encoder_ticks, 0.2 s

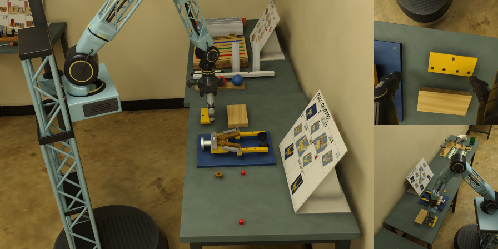R joints 9 38 8 123 -15 20 -62, 591 -19 81, 0 0 -100, 28 96 0, 148, tips 0 -87 176, 30 125 157, 0 84 178, -30 123 159. Torso joints 617. Camera -23 -1739 1113, 24 82 -52, 95 -32 -7
2148,2476,2139,3450,1877,2275,1345,148,0,-87,176,30,125,157,0,84,178,-30,123,159,617

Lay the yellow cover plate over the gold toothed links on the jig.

2129,2479,2134,3451,1883,2270,1367,148,0,-87,176,30,125,157,0,84,178,-30,126,156,617
